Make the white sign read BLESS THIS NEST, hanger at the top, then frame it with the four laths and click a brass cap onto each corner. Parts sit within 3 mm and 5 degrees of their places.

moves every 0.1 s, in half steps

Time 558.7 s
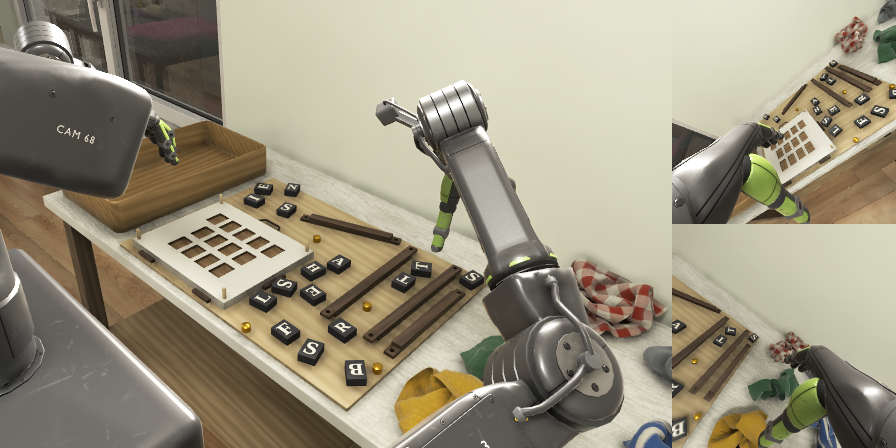C531 R548603421499600500567501574096t515488623i521606624m504606625r487607622l472604602e550588335 L426601455501600500433501426096t515512623i521394624m504394625r487393622l472396602e350597417

R500498496 L501498497
B502503500
R501498497 B508510501
B517520501
B525529501
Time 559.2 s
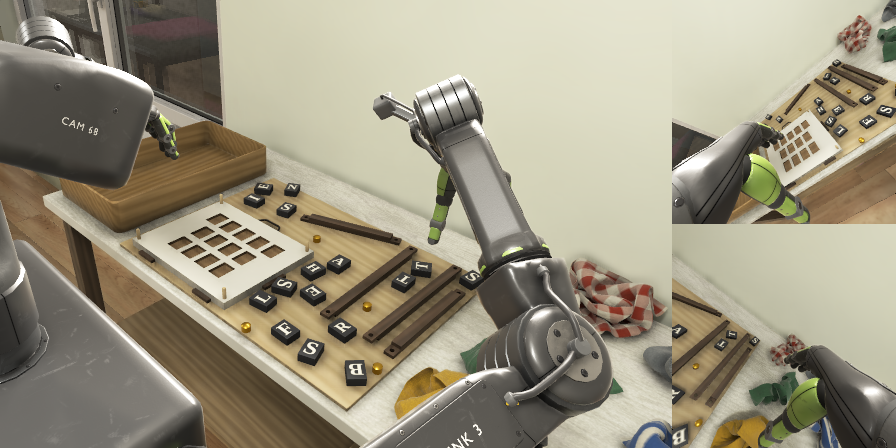C531 R547602427499600500567500574096t515488623i521606624m504606625r487607622l472604602e549588341 L424600461501600501433501426096t515512623i521394624m504394625r487393622l472396602e349597422

L498504510 B531537502
B536544502
B539548502
B540549502
B539547503
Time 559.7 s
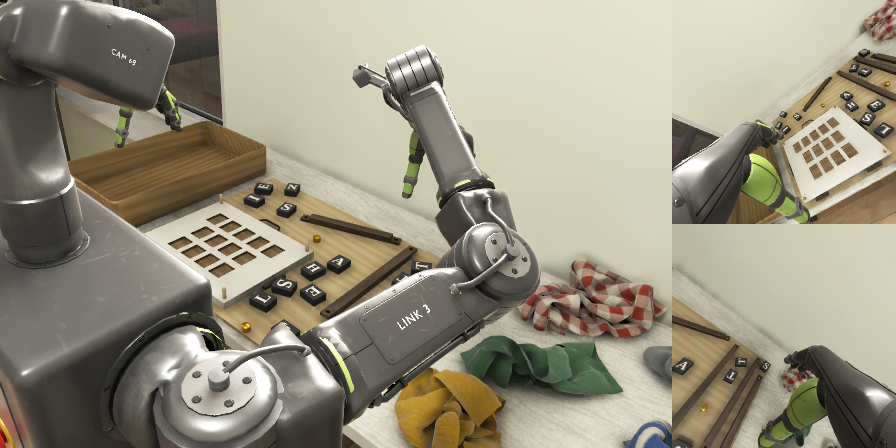C531 R541603462499600499566501575096t515488623i521606624m504606625r487607622l472604602e544588373 L418601495501600500434501425096t515512623i521394624m504394625r487393622l472396602e344597452

B537545503
B534541502
B529534501
B521526501
B514517501
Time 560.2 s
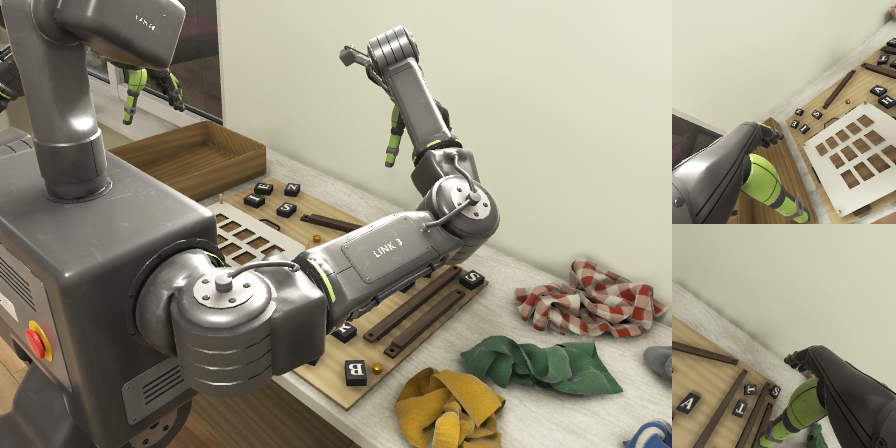C531 R537603487499600499566501575096t515488623i521606624m504606625r487607622l472604602e540588399 L414601519501600500434500425096t515512623i521394624m504394625r487393622l472396602e339597478

B506507501
hold
hold
hold
hold
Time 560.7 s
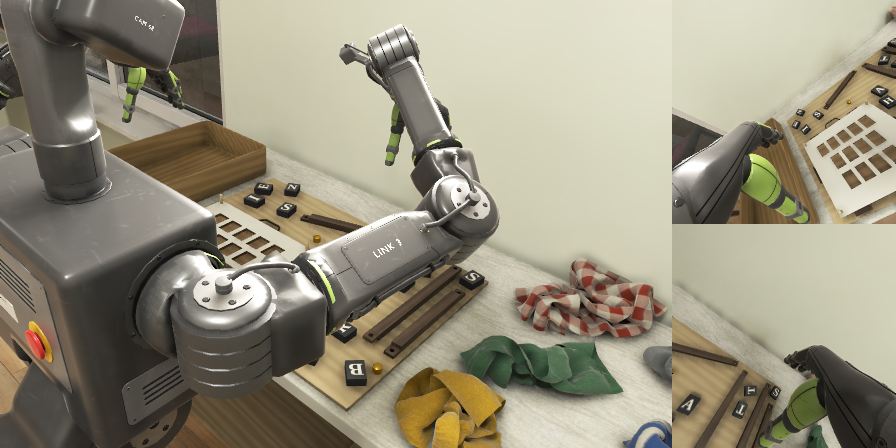C531 R536603487499600500566501576096t515488623i521606624m504606625r487607622l472604602e540588402 L413600518501600501434501425096t515512623i521394624m504394625r487393622l472396602e339597480

hold
hold
L500496496
hold
hold
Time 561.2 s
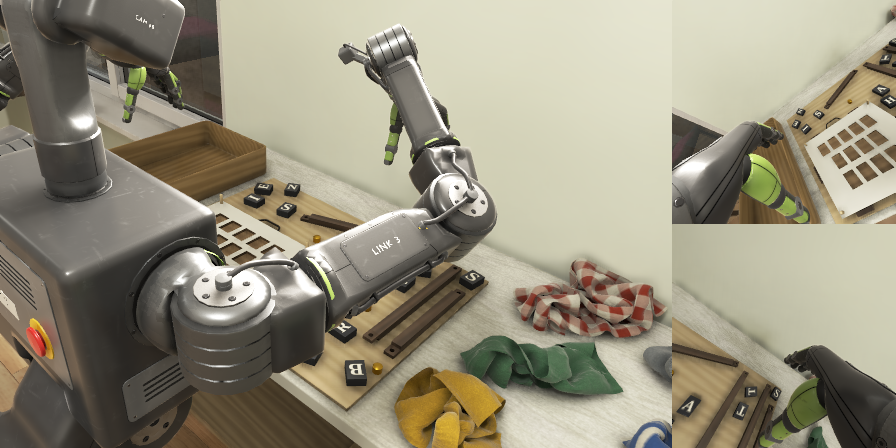C531 R536603487499600500566501576096t515488623i521606624m504606625r487607622l472604602e540588402 L413601519501600500434501425096t515512623i521394624m504394625r487393622l472396602e339597480

hold
Li499500500m500505500r500501500
Li497500500m500529496r500518501l500505503
Li495500500m501553477r501547490l503533506
Li495500500m502553460r502563461l507560489
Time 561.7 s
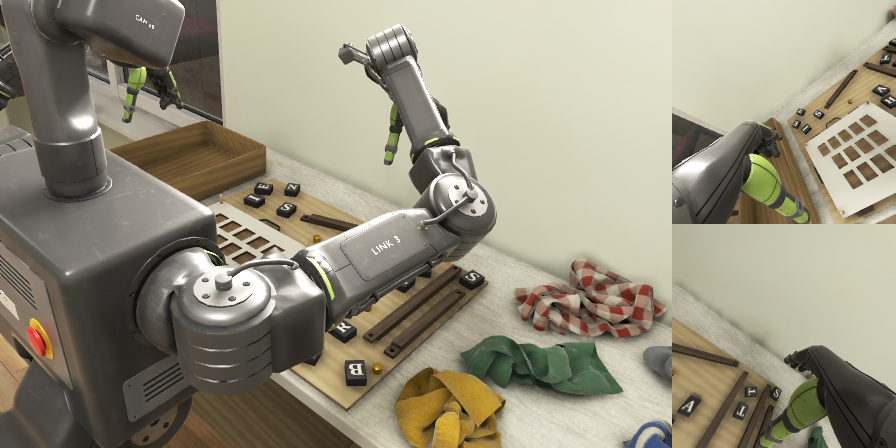C531 R536603488499600500566501576096t515488623i521606624m504606625r487607622l472604602e539588402 L413601519501600500434501425081t515512623i517395624m505436613r488427618l474416609e339597480

Lm502532455r502545449l507558460
Lr501519457l502530454
Lm500501489l501506471
Lm500501496r501500494l501500491
Lr501500498l501500498
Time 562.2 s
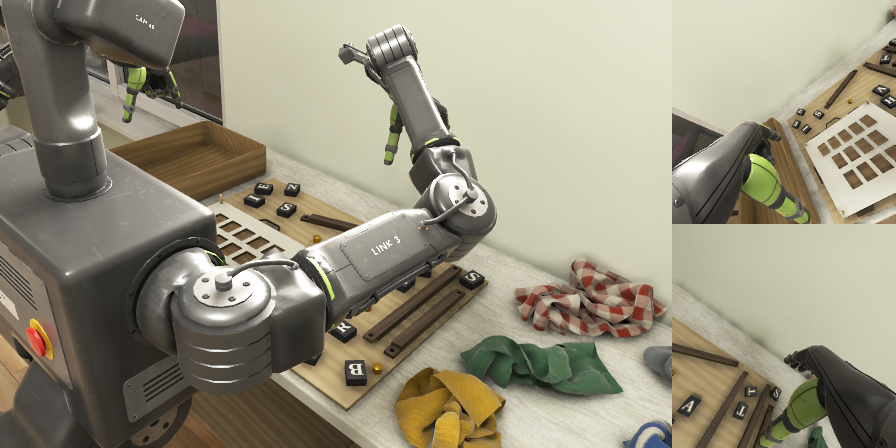C531 R536603488499600500566501576096t515488623i521606624m504606625r487607622l472604602e539588402 L413601519501600500434501425072t515512623i515395624m506456575r490460568l479462563e339597480

Lr500500498l501500498
hold
Lr500500499l500500498
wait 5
Le507508505
hold
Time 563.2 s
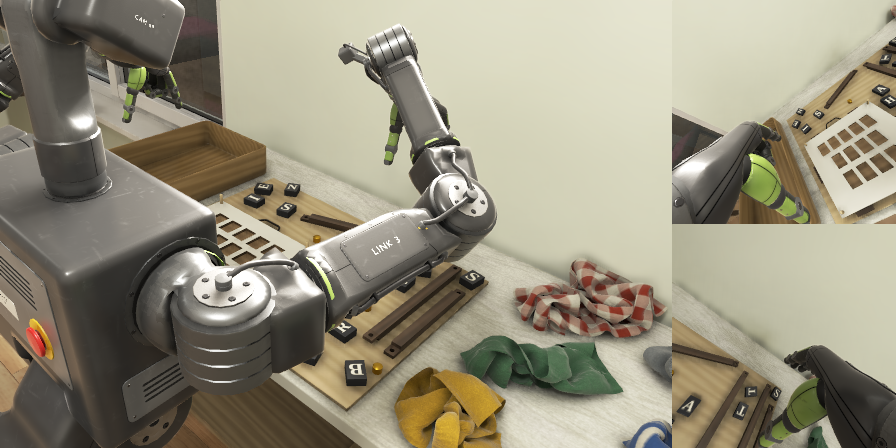C531 R536603488499600500566501576096t515488623i521606624m504606625r487607622l472604602e539588402 L413601519501600500434501425072t515512623i515395624m506457574r490460566l479462560e339598480

Le511514508
Le514522511
Le520524515
Le523526516
L502500499t500495502i500510502e522526514
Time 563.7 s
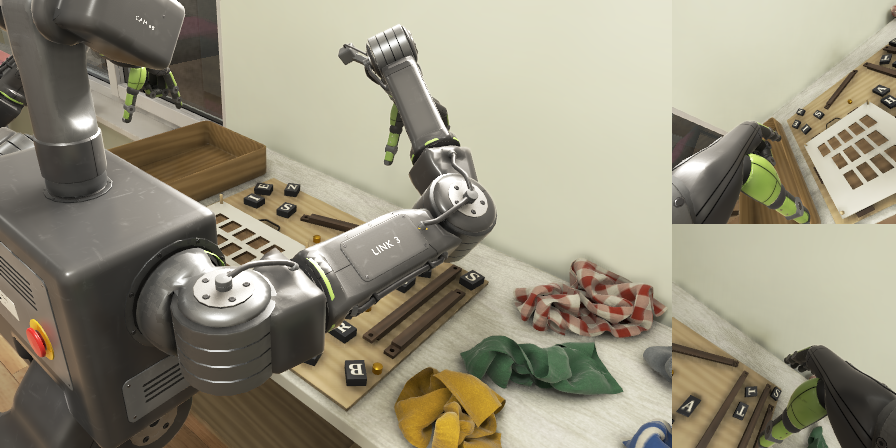C531 R536603488499600500566501576096t515488623i521606624m504606625r487607622l472604602e539588402 L413601519501600500434501425071t515512623i515395624m506457574r490460566l479462560e343604483

L510508506500498500500t500488502i500517502e516516510
L517518516500494500500t500489501i500516501
L529536533500490500500t500488500i500511500
L541550549500486500500t500491500i500511500e509492509
L546556555503484501500t500489500i500511500
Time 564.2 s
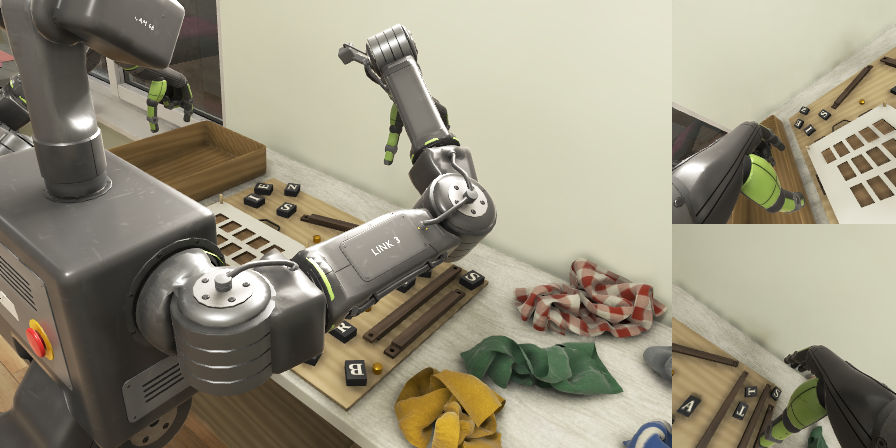C531 R536603488499600500566501576096t515488623i521606624m504606625r487607622l472604602e539588402 L420611529500600499441500419043t515495625i515418626m506457574r490460566l479462560e346605486

L549558556503484501500t500489500i500504500
L552560557502484499500t500490500i500504500
L550558558502484499500t500498500i500506500l500499499
L547558557502484499500t501485498i502521496m500500498r500500498l501499498
L547558557502484499500t500498499i500504499m500499500r499500500l500500499
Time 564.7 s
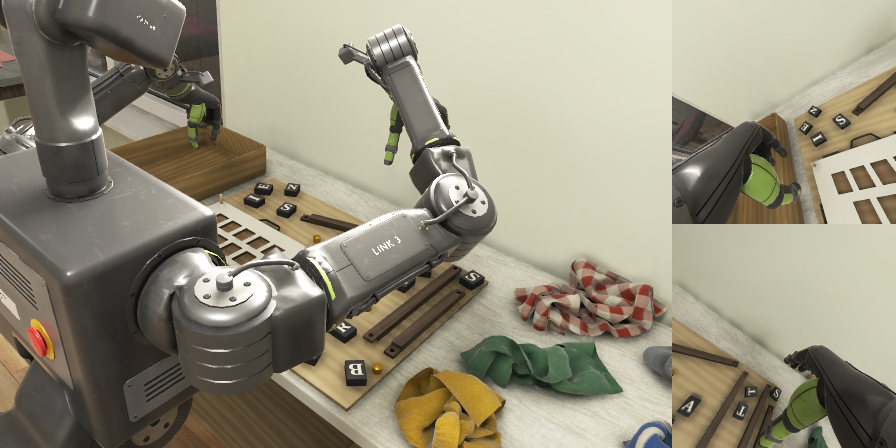C531 R536603488499600500566501576096t515488623i521606624m504606625r487607622l472604602e539588402 L434627546500600500454500411020t516480624i516434624m506457573r490460565l479461559e361615492

L549558556502484499500t500499500i500494500m500500501r500500501
L549560556503482501500i499488502l500500501e572538512
L549560556503482501500e573534509
L549560556502484499500
L547558557502484499500
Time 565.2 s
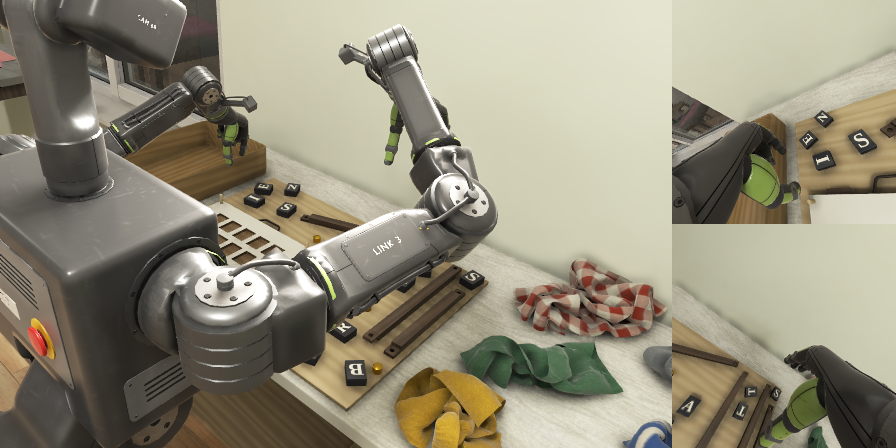C531 R536603488499600500566501576096t515488623i521606624m504606625r487607622l472604602e539588402 L447644562500600500468500405028t515483625i515423626m506457574r490460566l479461560e380624496

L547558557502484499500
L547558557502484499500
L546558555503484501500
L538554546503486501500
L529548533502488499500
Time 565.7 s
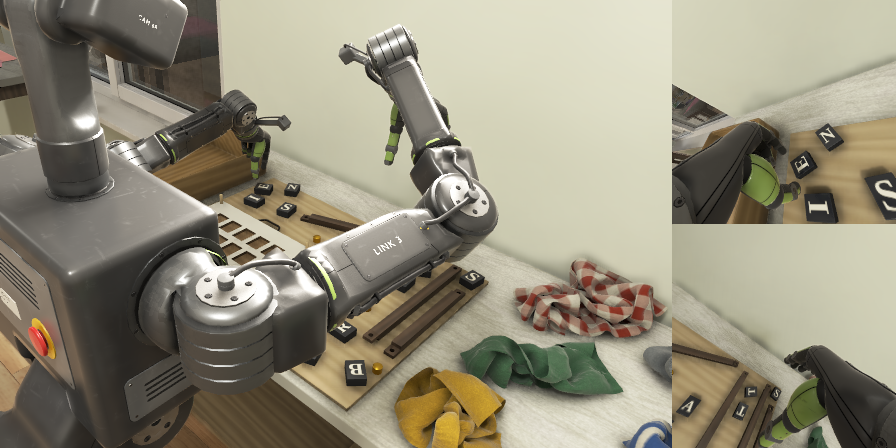C531 R536603488499600500566501575096t515488623i521606624m504606625r487607622l472604602e539588402 L458660577499600500482499402028t515483625i515423626m506457574r490460566l479461560e401624497

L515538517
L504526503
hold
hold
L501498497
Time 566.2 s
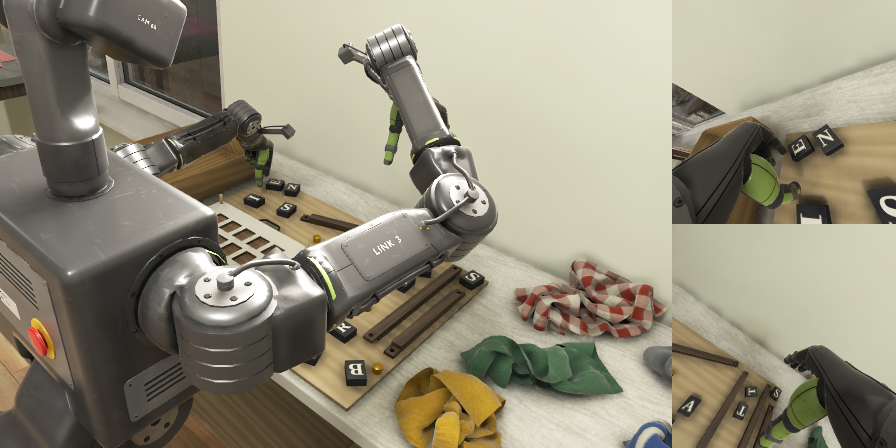C531 R536603488499600500566501576096t515488623i521606624m504606625r487607622l472604602e539588402 L459665579500600500483500401028t515483625i515423626m506457574r490460566l479461560e405625496

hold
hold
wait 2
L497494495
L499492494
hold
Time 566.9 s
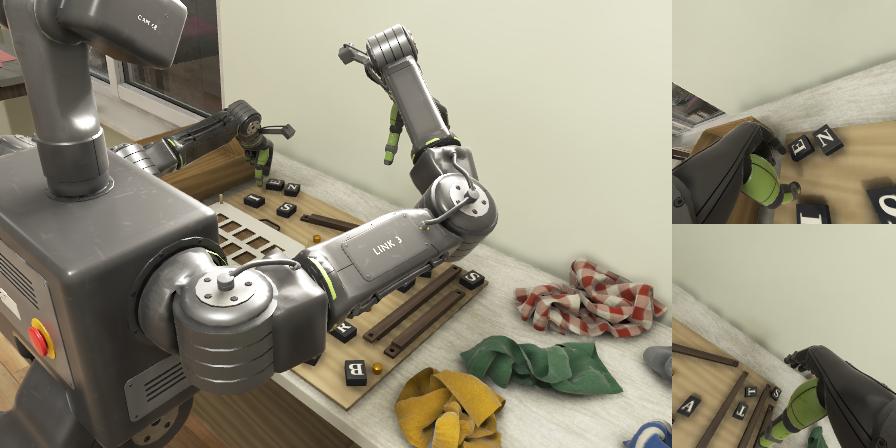C531 R536603488499600500566501576096t515488623i521606624m504606625r487607622l472604602e539588402 L459665578500600500484500401028t515483625i515423626m506457574r490460566l479461560e405625496

L500496496
hold
hold
L498484496
L498466496
L501442497
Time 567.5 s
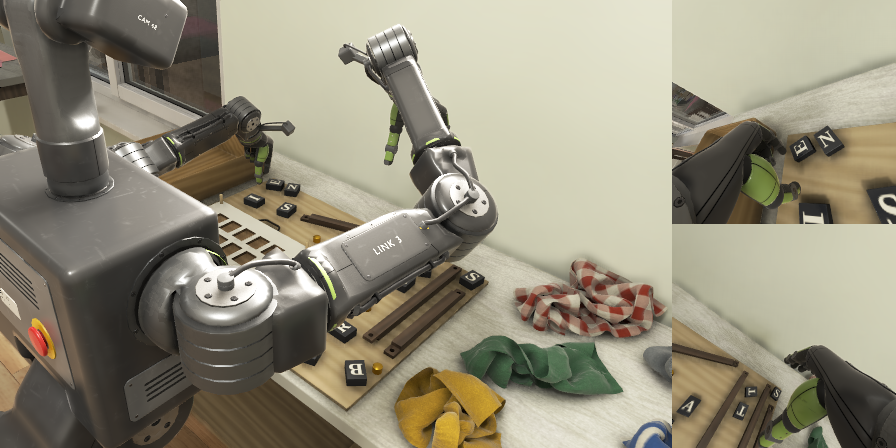C531 R536603488499600500566501576096t515488623i521606624m504606625r487607622l472604602e539588402 L459662578500600500484500401028t515483625i515423626m506457574r490460566l479461560e404624496

L501424497
L499414498
L499414498
L499420498497500499500
L501432497
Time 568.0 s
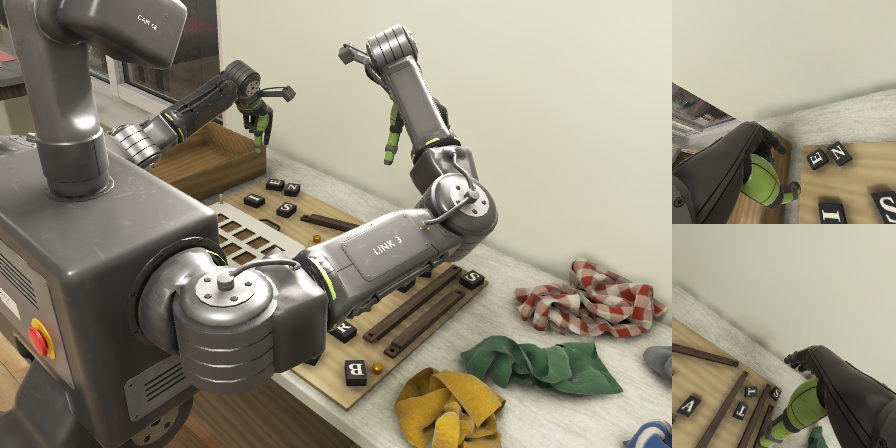C531 R536603488499600500566501576096t515488623i521606624m504606625r487607622l472604602e539588402 L459641578501600500483500401028t515483625i515423626m506457574r490460566l479461560e406615499

L501452497
L500470496
L500484496
hold
hold
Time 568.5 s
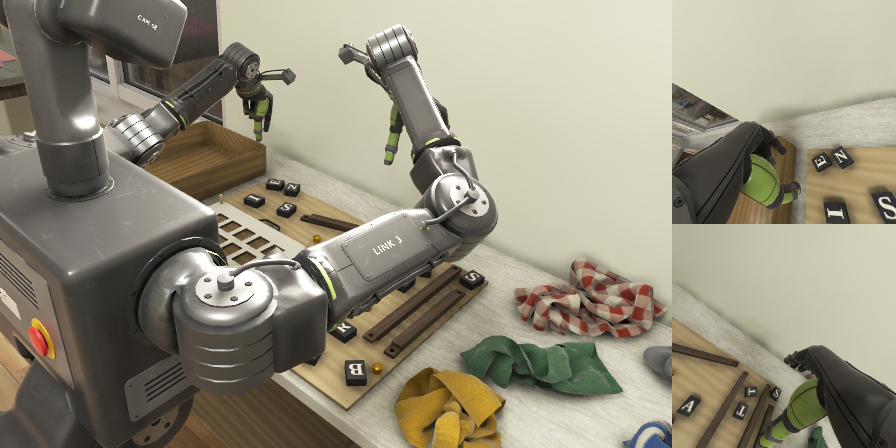C531 R536603488499600500566501576096t515488623i521606624m504606625r487607622l472604602e539588402 L459634578501600499483499401028t515483625i515423626m506457574r490460566l479461560e407612500

hold
R500502496 L500502496
R500512496e499516503 L500512496e498510501
R501530497e497532504 L499528498e499526503
R499544498e497544504 L499542498e503542501
R499550498e498550501 L498550496e504550498
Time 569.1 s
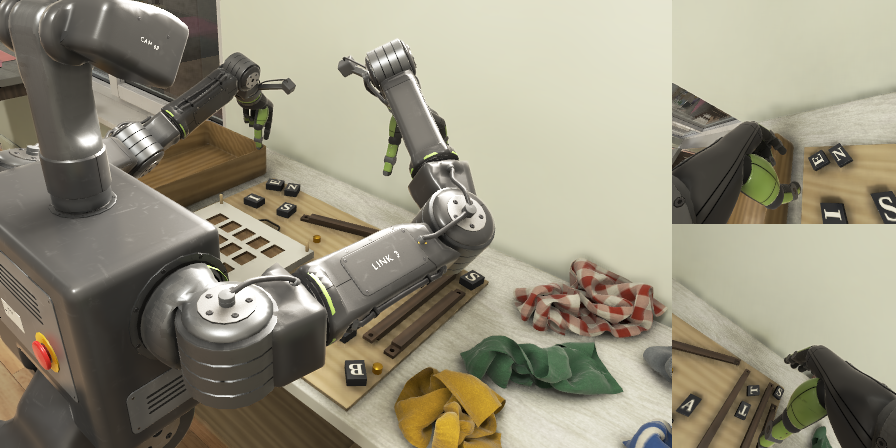C531 R536610488499600500566501576096t515488623i521606624m504606625r487607622l472604602e540594402 L459640578501600499483499401028t515483625i515423626m506457574r490460566l479461560e406617501

R500550496e500550500 L500550496e504548498
R502544495e500544500 L501542497e502542499
R500538496e498542501 L501538497e504540500
R501540497e497544504 L498538496e504542500
R499536498e497540504 L500534496e504540500
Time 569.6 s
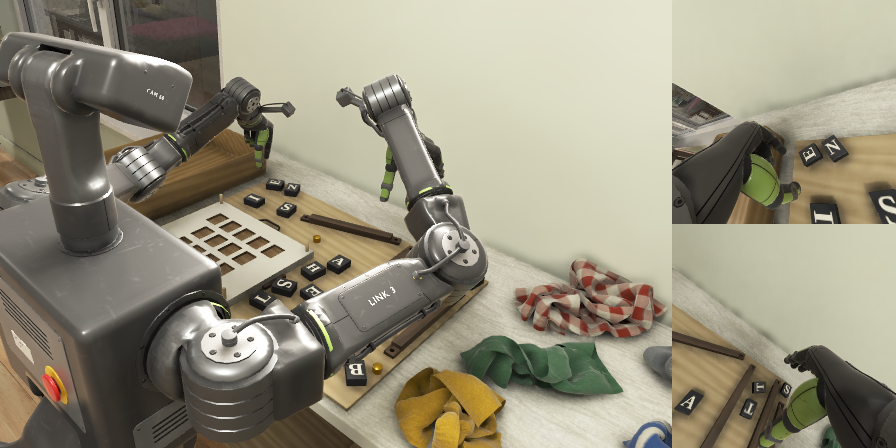C531 R536623488499600500566501576096t515488623i521606624m504606625r487607622l472604602e540607402 L459654578501600499483499401028t515483625i515423626m506457574r490460566l479461560e406630500

R499522498e495530504 L501522497e504530500
R500506496
hold
L500496496
hold
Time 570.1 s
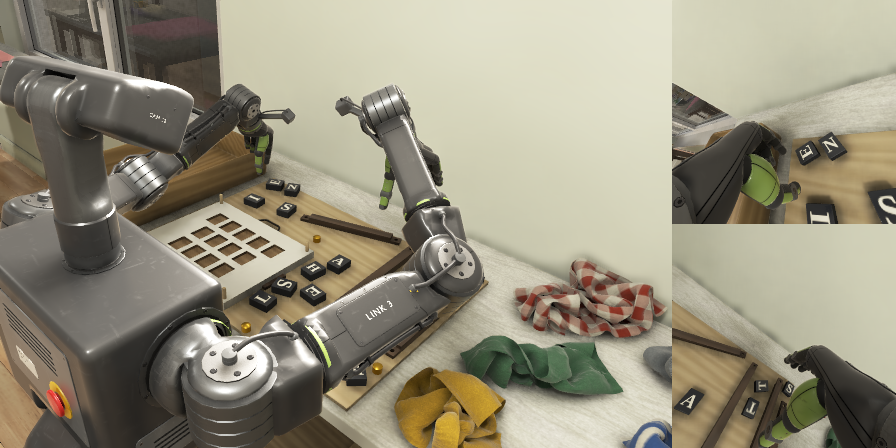C531 R536625487499600500566501576096t515488623i521606624m504606625r487607622l472604602e539611402 L460656578501600499483499401028t515483625i515423626m506457574r490460566l479461560e407634501

hold
L504504503
L508510507
L516518515500502500500
L521526521
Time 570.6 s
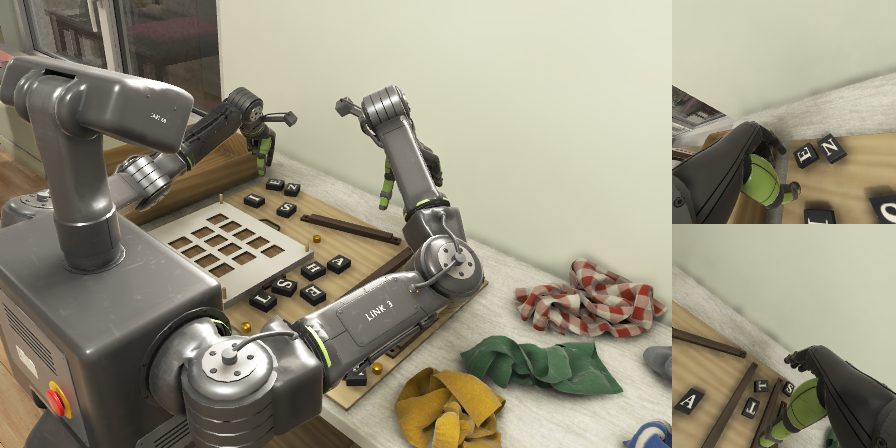C531 R536626488499600500566501576096t515488623i521606624m504606625r487607622l472604602e539611402 L461659580501600499483499402028t515483625i515423626m506457574r490460566l479461560e410633500

L522526523502502499500
L520522519502502499500
L514514511
L507508505
L503502501
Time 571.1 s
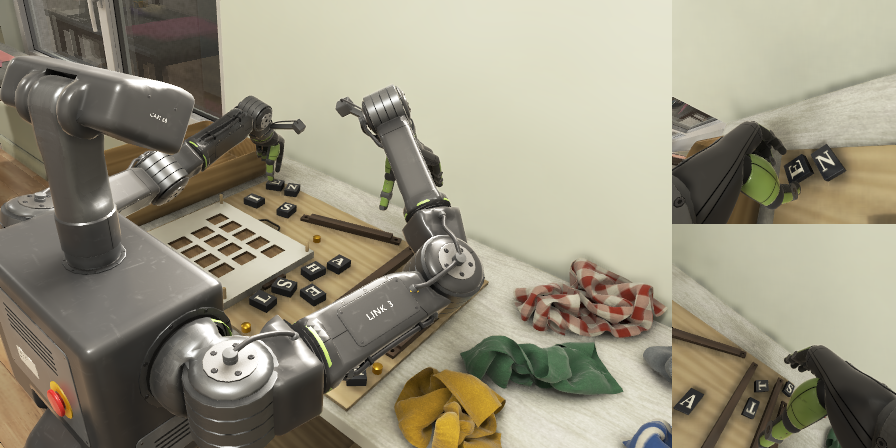C531 R536626488499600500566501576096t515488623i521606624m504606625r487607622l472604602e539611402 L466665586501600499482499402028t515483625i515423626m506457574r490460566l479461560e418629499

hold
hold
L500504496500502500500
L501514493
L501522493500502500500
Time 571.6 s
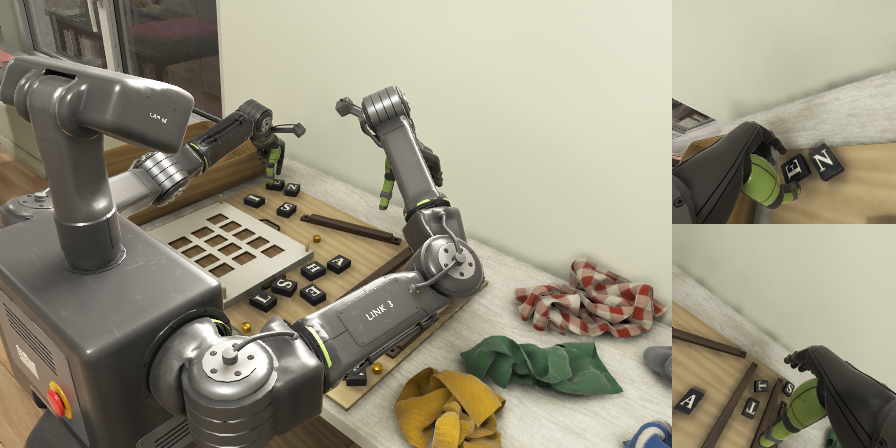C531 R536626488499600500566501576096t515488623i521606624m504606625r487607622l472604602e539611402 L466668585501600499480499402028t515483625i515423626m506457574r490460566l479461560e418629499

L500524496t500493500i500506500
L498516496i500511500
L500508496i500508500
Lt500495500i500506500
Lt500498499i500503499
Lt500493498i500508498m500500498r500500498l500500499
Lt501488497i502514496m500500497r500500497l501500497
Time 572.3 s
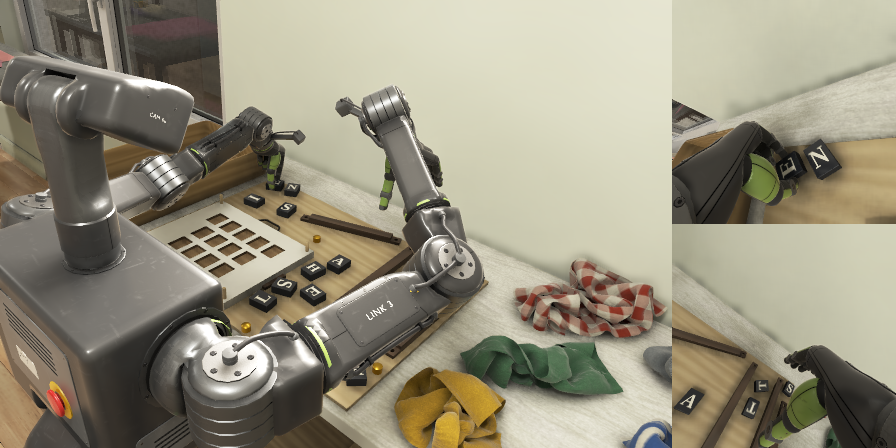C531 R536626487499600500566501576096t515488623i521606624m504606625r487607622l472604602e539611402 L466672585501600499480499402017t515477624i515432625m506457574r490460566l479461560e418632499

Lt501485497i502514496m500500497
L500486496i502514496m500500497r500500497
L500474496m500500497r500500497l501500497
L498454496m500500497
L497446493500502500500m500500497r500500497
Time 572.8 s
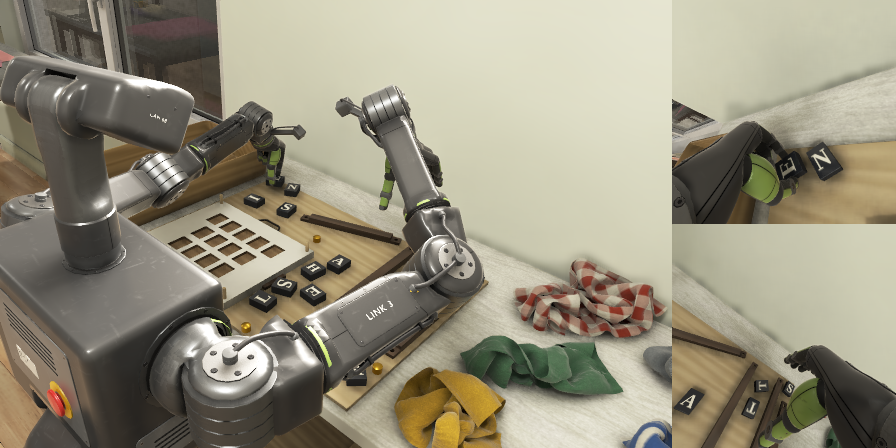C531 R536626488499600500566501576096t515488623i521606624m504606625r487607622l472604602e539611402 L466667585501600499480499402016t515476624i515433625m506457569r490460561l480461555e418630499

L492454479500512500500m500500497r500500497l500500498
L484474461499524503500
R499498498 L478490450499534503500m500500497r500499497l500500498
L478496444499538503500
L477500442497538504500
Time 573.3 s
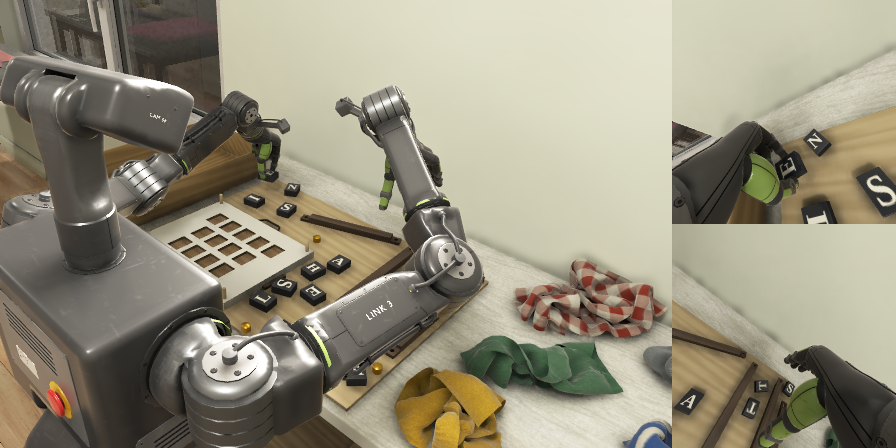C531 R536626488499600500566501576096t515488623i521606624m504606625r487607622l472604602e539611402 L462661576499600499458499409016t515476624i515433625m506457565r491460557l479461552e405637500

L479498441497538504500m500499498r499499499l500499499
L479498441497540504500
L477498442497540504500e446512495
L478500444498538501500m500499499r500498499l500499499
L478498444498538501500
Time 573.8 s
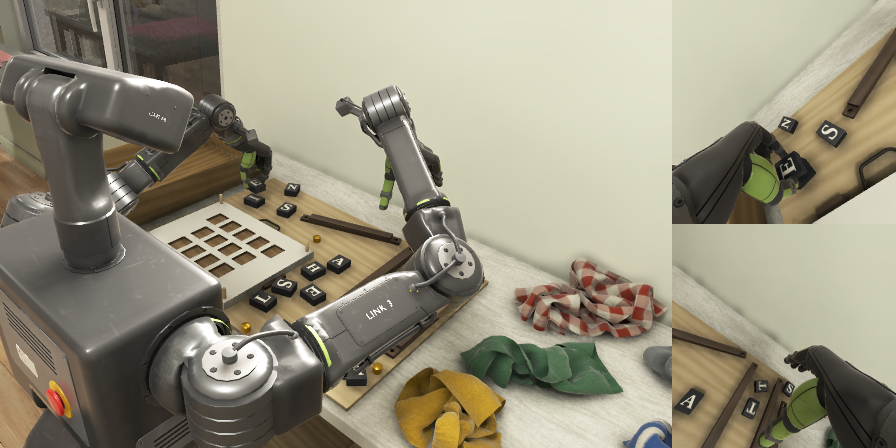C531 R536626488499600500566501576096t515488623i521606624m504606625r487607622l472604602e539611402 L456661561496600500429497430017t515476624i515433625m506455563r490458556l479459551e390643498

L477498442497540504500
L477498442500540504500
L480498443499538503500
L480498443499538503500
L478498444499538503500
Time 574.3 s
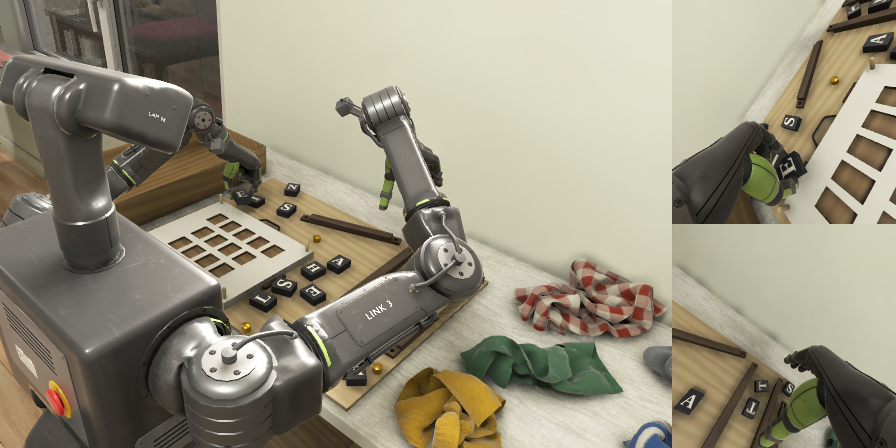C531 R536626488499600500566501576096t515488623i521606624m504606625r487607622l472604602e539611402 L450661546493600502408494460017t515476624i515433625m506455562r490457556l478459551e379645496

L478498444499538503500
L478498444502538504500
L478496444502538504500
L477496442501538502500
L477498442501538502500
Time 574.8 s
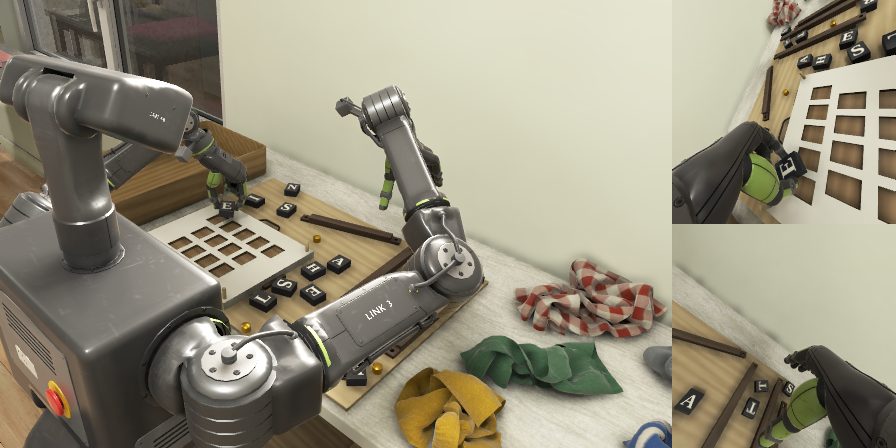C531 R536626488499600500566501576096t515488623i521606624m504606625r487607622l472604602e539611402 L444661531491599507400492495017t515476624i515433625m506455562r490457556l478459551e369645493

L478498444502538504500
L478498444502538504500
L477498442501538502500
L478498444501538502500
L478498444501538502500
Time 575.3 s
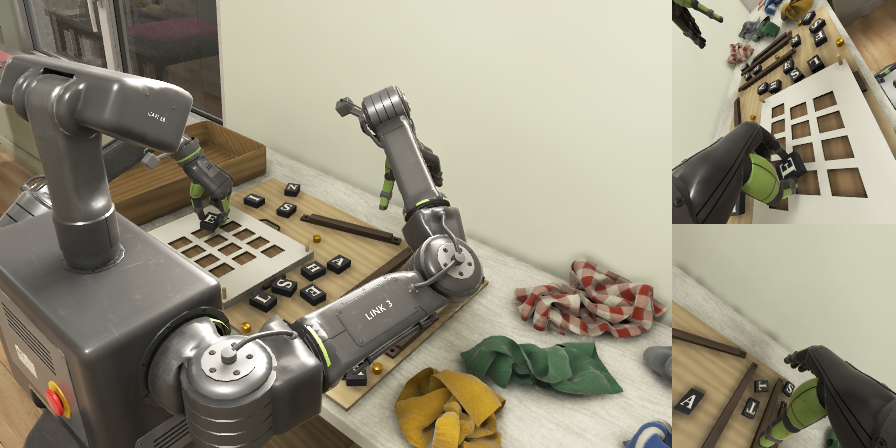C531 R536626488499600500566501576096t515488623i521606624m504606625r487607622l472604602e539611402 L438661517493599513406489531017t515476624i515433625m506455562r490457556l478459551e361644490

L477498442502538504500
L475498443504538503500
L477500447503536501500
L480508454501530502500
L485514465500522500500
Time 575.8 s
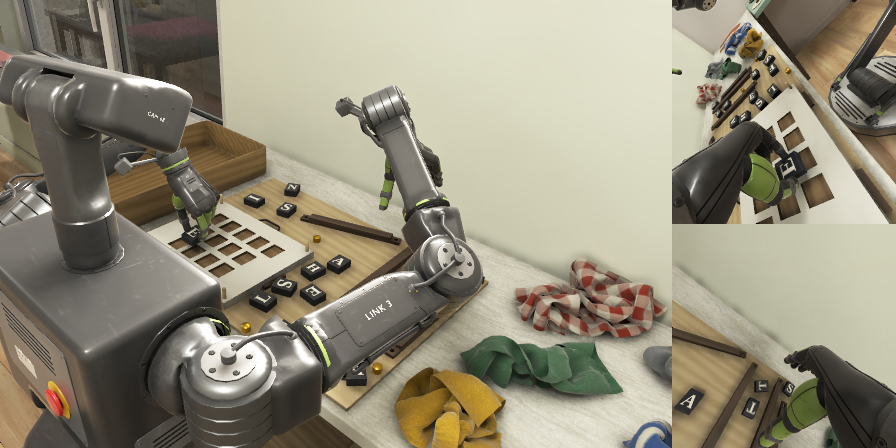C531 R536626488499600500566501576096t515488623i521606624m504606625r487607622l472604602e539611402 L432662503496598518421486560017t515476624i515433625m506455562r490457556l478459551e355642487

L493516481500512500500
L499514494
L501508497
hold
hold
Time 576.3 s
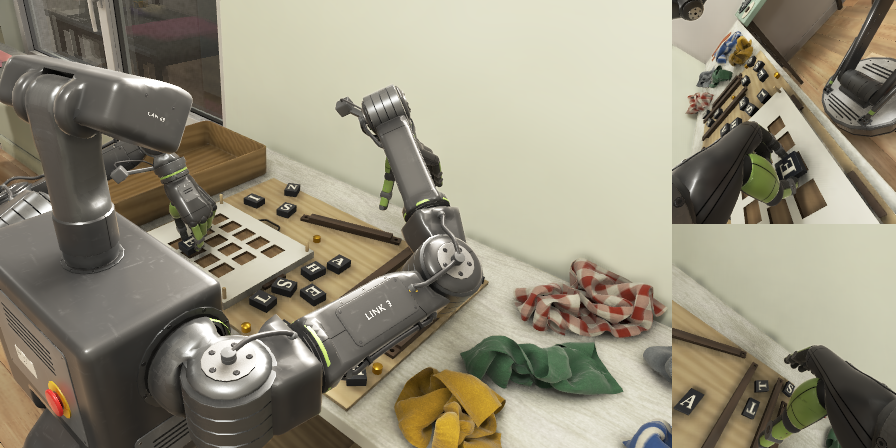C531 R536626488499600500566501576096t515488623i521606624m504606625r487607622l472604602e539611402 L431666500497598518425486564017t515476624i515433625m506455562r490457556l478459551e353643485

L504498500503500501500
L507500501504500503500
L504502500
L501504497
L500504491
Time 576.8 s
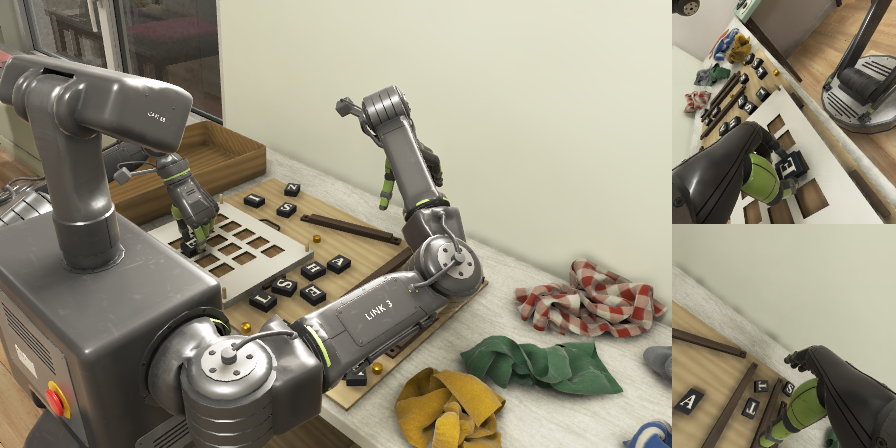C531 R536626488499600500566501576096t515488623i521606624m504606625r487607622l472604602e539611402 L432667501496598519425484564017t515476624i515433625m506455562r490457556l478459551e354644486

L500502487
L500502491490500498500
L500502500478500495500t500489498i501510498
L499504507473502495500t501496499i501503499
L499504507479500497500t500501500i500499500
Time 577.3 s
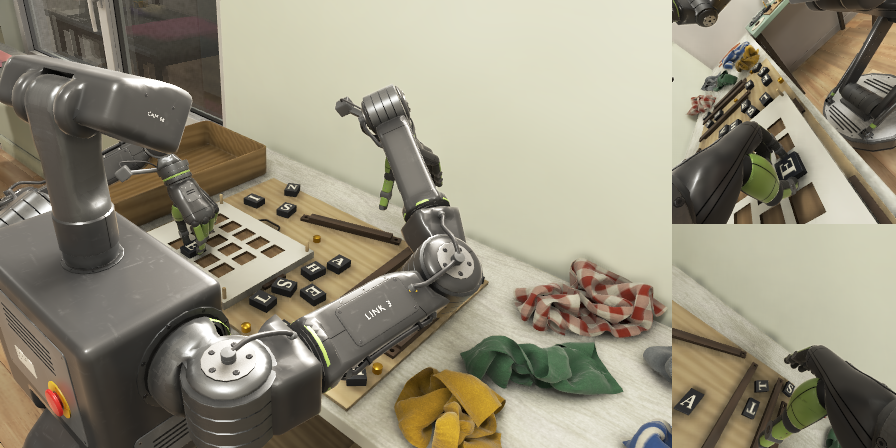C531 R536626488499600500566501576096t515488623i521606624m504606625r487607622l472604602e539611402 L432668501499600504425496566018t515477624i515432625m506455562r490457556l478459551e355645486

L499502503488500499500t500503500i500497500
Lt500503500i500497500
hold
Li500498500m500501502r500501502l500501501
Li500498500m500502507r500502504l500501503
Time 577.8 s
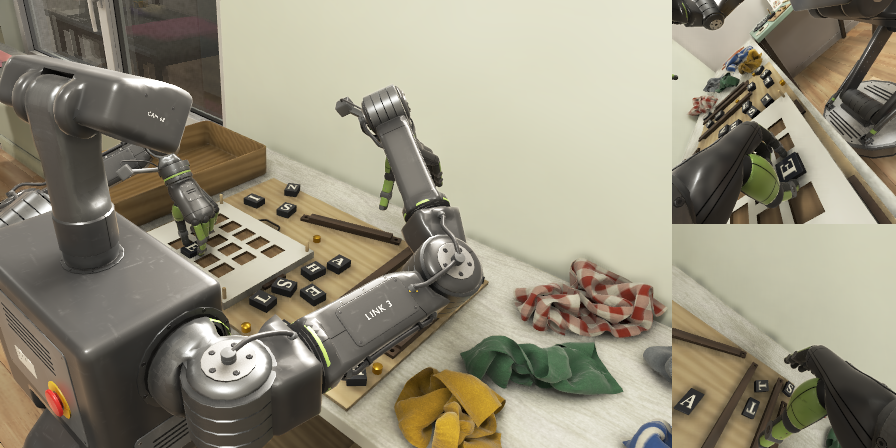C531 R536626488499600500566501576096t515488623i521606624m504606625r487607622l472604602e539611402 L432668501499600501425499566023t515480624i515429625m506455563r490458557l478459551e356646486

Lm500501508r500501503l501502507
Lm500501507r500501506
L502498499m500500505r500501505l500500503
Lm500500504r500501505l500500502
Lr500500502l500500502
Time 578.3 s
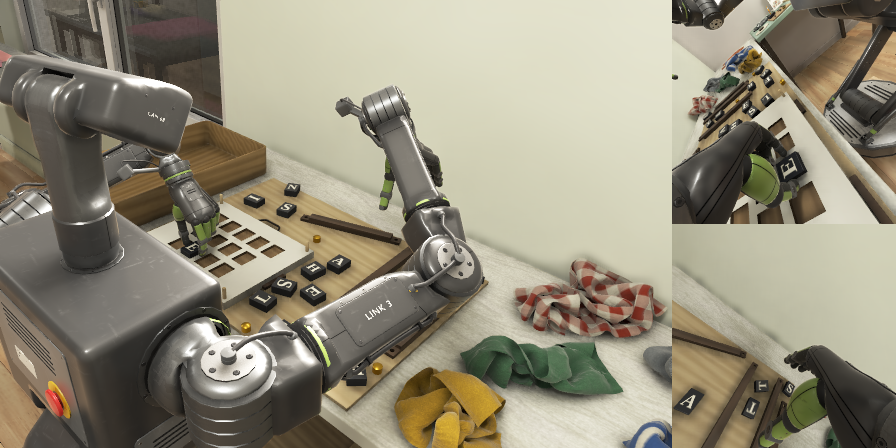C531 R536626488499600500566501576096t515488623i521606624m504606625r487607622l472604602e539611402 L432668501499600501425499566023t515480624i515427625m506457573r490460564l478461558e356646486

Lr500500502
hold
L499492498
L499482498
L504470503500494500500
L511462515500486500500
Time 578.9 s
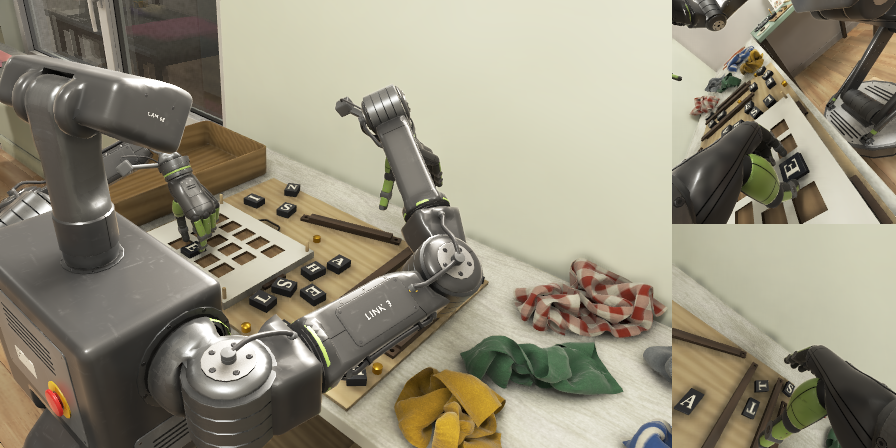C531 R536626488499600500566501576096t515488623i521606624m504606625r487607622l472604602e539611402 L432665501499600501424499565023t515480624i515427625m506457574r490460566l479461559e357645487

L518466529500478500500t500508500i500491500
L525480539500468500500
L529492546502462499500i500493500
L530498548502462499500
L530498548501462497500
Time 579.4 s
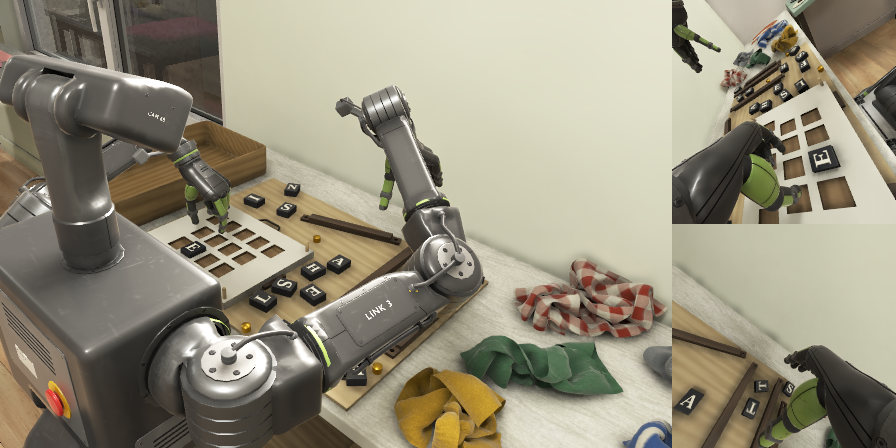C531 R536626488499600500566501576096t515488623i521606624m504606625r487607622l472604602e539611402 L438661513499600500408499540035t515487624i515419625m506457574r490460566l479461559e362645490

L531498545501462497500
L531498545500462500500
L530496548500460500500
L530498548502460499500
L529498546502462499500
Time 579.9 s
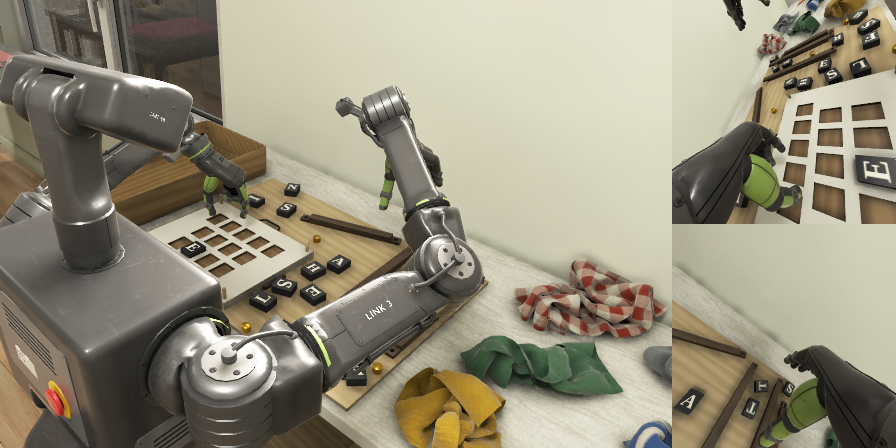C531 R536626488499600500566501576096t515488623i521606624m504606625r487607622l472604602e539611402 L447661526500600499400500504035t515488624i515419625m506457574r490460566l479461559e368646492

L529496546502462499500
L531498545502462499500
L530498548502462499500
L530498548502462499500
L529496546501462502500
